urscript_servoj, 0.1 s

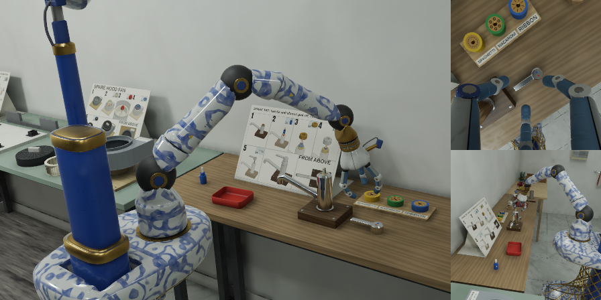R joints 34 42 -3 80 4 41 113, 559 -369 918, 24 -17 -95, -87 -48 -13, 63, tips 0 -40 146, 34 20 147, -34 20 147. Torso joints 514. Camera -853 -1123 1659, 69 64 -35, 66 -75 -9
servoj([0.6005, 0.7363, -0.0607, 1.3954, 0.0719, 0.7085, 1.9686])
rq_move(142)
set_thumb([0.000, -0.040, 0.146])
set_index([0.034, 0.020, 0.147])
set_middle([-0.034, 0.020, 0.147])
set_torso([0.514])

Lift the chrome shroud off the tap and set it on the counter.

servoj([0.5097, 0.5938, -0.1029, 1.5315, 0.0886, 0.6684, 2.1042])
rq_move(141)
set_thumb([0.000, -0.040, 0.147])
set_index([0.035, 0.020, 0.147])
